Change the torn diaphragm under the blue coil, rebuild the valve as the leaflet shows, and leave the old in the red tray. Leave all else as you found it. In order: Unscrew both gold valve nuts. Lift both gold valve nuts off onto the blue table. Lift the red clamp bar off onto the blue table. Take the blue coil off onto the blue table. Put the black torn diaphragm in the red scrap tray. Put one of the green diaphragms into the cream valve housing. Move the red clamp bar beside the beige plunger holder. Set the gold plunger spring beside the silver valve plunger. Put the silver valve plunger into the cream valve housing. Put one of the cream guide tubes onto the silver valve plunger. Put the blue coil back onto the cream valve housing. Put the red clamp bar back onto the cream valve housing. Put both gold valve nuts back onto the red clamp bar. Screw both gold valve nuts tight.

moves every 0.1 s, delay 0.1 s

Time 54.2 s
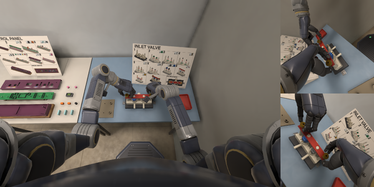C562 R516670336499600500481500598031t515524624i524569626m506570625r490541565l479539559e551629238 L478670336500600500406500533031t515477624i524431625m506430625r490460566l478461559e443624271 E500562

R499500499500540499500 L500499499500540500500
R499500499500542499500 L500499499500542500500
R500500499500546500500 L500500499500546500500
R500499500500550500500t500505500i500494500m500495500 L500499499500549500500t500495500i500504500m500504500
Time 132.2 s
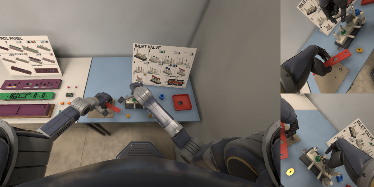C562 R491666335499600504474496597007t515531624i515563625m506542573r490541565l478539560e551629249 L446674325500600500451499413022t513474624i524437625m505436625r490457556l478458551e388603242 E500562

R523494487499515500500 L498480508501508500500e495493509
R525498486499516500500m500501501 L500489503500504500500t503476492m500513494e499499504
R525499486499517500500
R525500487499518499500 L500499499
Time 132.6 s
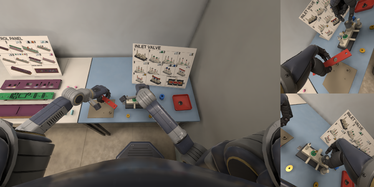C562 R500664329499600502497498600008t515531624i515563625m506543574r490540566l478539560e552629242 L445667328500600500442500418022t513474624i524437625m505436625r490457556l478458551e387601244 E500562

R525500487499518499500
R525500487499517500500
R524500487499516500500
R520500489499513500500
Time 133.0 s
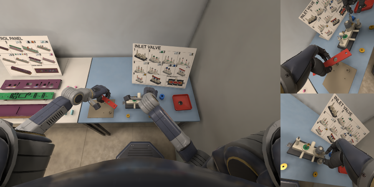C562 R512664323500600501526499597008t515531624i515563625m506544574r490540566l478539560e554629236 L445667328500600500442500418022t513474624i524437625m505436625r490457556l478458551e387601244 E500562

R514500492499509500500
R508499495500505499500
hold
R500500499
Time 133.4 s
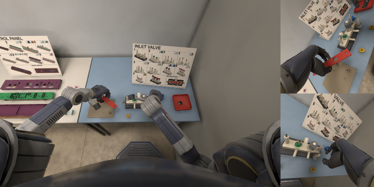C562 R516664321500600501535499594008t515531624i515563625m506544574r490540566l478539560e554629234 L445667328500600500442500418022t513474624i524437625m505436625r490457556l478458551e387601244 E500562

hold
Ri500501500
Rt500495501i500507501m500500504
Rt499483503i499521503m499503521
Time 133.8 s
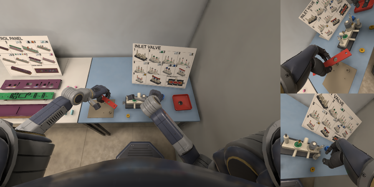C562 R516664321500600501534499594009t515530624i516564626m506544575r490540566l478539560e554629234 L445667328500600500442500418022t513474624i524437625m505436625r490457556l478458551e387601244 E500562

Rt500468501i505533501m498524542
Rt500464498i506533498m499548546 Lt504476492
Rt501473496i506523496m500557530
Ri505512497m502538509
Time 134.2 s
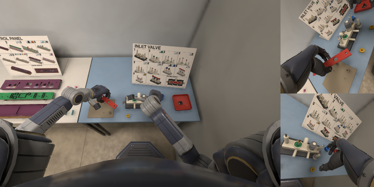C562 R516664321500600501534499594085t515493625i521602626m505585626r490540566l478539560e554629234 L445667328500600500442500418022t515474624i524437625m505437625r490457556l478458551e387601244 E500562

Rm502521500
Rm501508499
Rt500499500
Rt500506501i500497501m500497500
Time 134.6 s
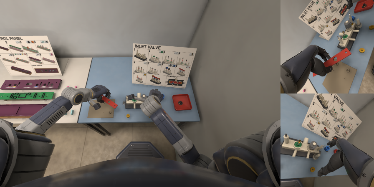C562 R516664321500600501534499594096t515488623i524606624m506606625r490540566l478539560e554629234 L445667328500600500442500418022t515474624i524436625m505437625r490457556l478458551e387601244 E500562

Rt500516501i500489501m500488500
Ri500489501m500488500
Rt499512500i500488500m500488500
Rt499513500i500489500m500488500
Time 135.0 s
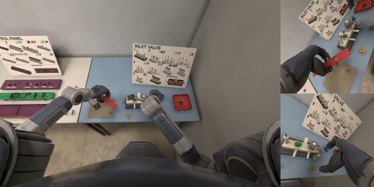C562 R516664321500600501534499594075t515504624i524594625m506594625r490540566l478539560e554629234 L445667328500600500442500418022t515474624i524436625m505437625r490457556l478458551e387601244 E500562

Rt500514500i500488500m500488500
Rt500509500i500488500m500488500
Rt500505500i500490500m500494500
Rt500502500i500495500m500495500 Lt501476492m500513494
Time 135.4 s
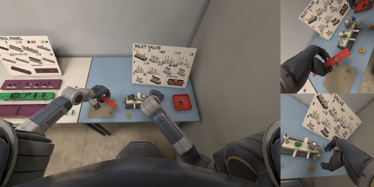C562 R516664321500600501534499594049t515516624i524579626m506580625r490540566l478539560e554629234 L445667328500600500442500418022t515474624i524436625m505437625r490457556l478458551e387601244 E500562

Rt500499500i500499500m500499500
Rt501505499i500498499m500496499r500501498l500500499
Rt500499500i500499500m500499500r500501500l501500500
Rt500504500i500497500m500497500r500500499l501500499
Rt499500500i500500501m500500501r500500501l500500501
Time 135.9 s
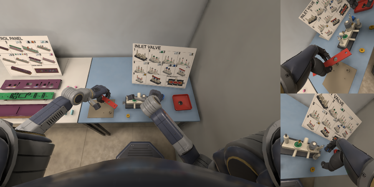C562 R516664321500600501534499594042t515518624i524576625m506576625r490540566l479539559e554629234 L445667328500600500442500418022t514474624i524437625m506437625r490457556l478458551e387601244 E500562

R501500499500501501500t499500500m500499500
R501500499500512501500t500499500
R501500499500527500500
R501499499500535500500
R500499499500537500500i500499499
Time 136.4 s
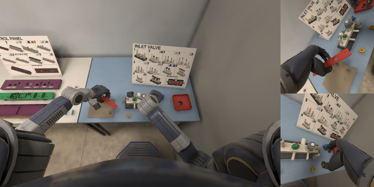C562 R516664321500600501564500577043t515518624i524576626m506576625r490540566l478539560e552629243 L445667328500600500442500418022t514474624i524437625m506437625r490457556l478458551e387601244 E500562

R500499499499537500500
R501499499499536500500
R502500501501527500500
R502501503502516501500
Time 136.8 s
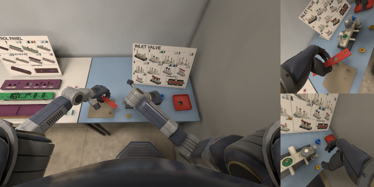C562 R516664321500600502593499537042t515518624i524575625m506576625r490540566l478539560e546628257 L445667328500600500442500418022t514474624i524437625m506437625r490457556l478458551e387601244 E500562

R502502506503512501500
R503503509504513501500
R502503508504512501500
R502502506503509501500
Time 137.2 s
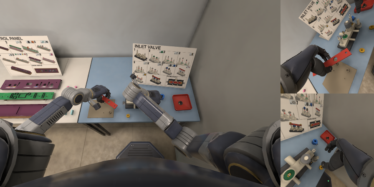C562 R516665325499600506598499520042t515518624i524575625m506576625r490540566l478539560e543626261 L445667328500600500442500418022t514474624i524437625m506437625r490457556l478458551e387601244 E500562

R502500503502505501500
hold
hold
R501500498
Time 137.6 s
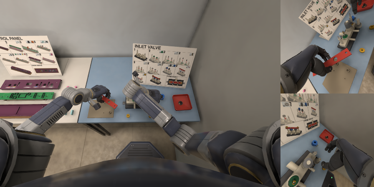C562 R517666326499600509599500514042t515518624i524575625m506576625r490540566l478539560e543626261 L445667328500600500442500418022t514474624i524437625m506437625r490457556l478458551e387601244 E500562

R501507499
R501516499
R501522498
R501526498
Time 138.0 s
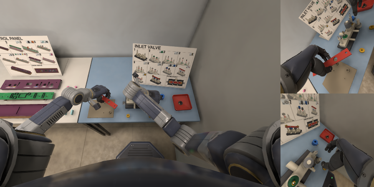C562 R517672326499600508599500514042t515518624i524575625m506576625r490540566l478539560e543626261 L445667328500600500442500418022t514474624i524437625m506437625r490457556l478458551e387601244 E500562

R501527498
R502527499
R502524499
R501520499
